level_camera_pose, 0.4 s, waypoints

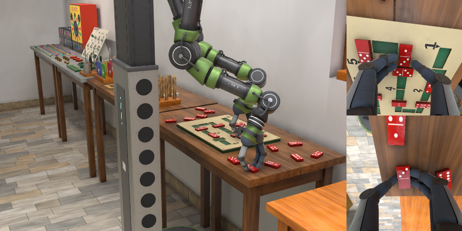R 269 634 1467, 0 100 0, 85 0 53, 24, tips 0 -22 146, 12 20 147, -12 20 147. L 280 609 1766, 0 100 0, -89 0 -46, 29, tips 0 24 145, 12 -23 147, -12 -23 147. Base. Camera 1452, -1 29 96, 100 2 0
R567659617500600500585500553024t500500500i500500500m500500500 L570652691500600500411500454029t500500500i500500500m500500500 B500500500

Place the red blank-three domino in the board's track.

R567648625502600499585499552008t500509496i500494498m500494498 L558646710500600500432500426033t500502500i500498500m500499500
